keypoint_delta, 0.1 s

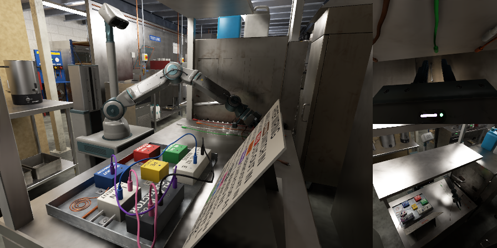R 401 306 929, 73 57 -39, 47 0 88, 29. Base. Camera 356, 0 28 96, 100 -1 0

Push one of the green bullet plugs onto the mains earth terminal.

R501503500501498499501498499 B500500500
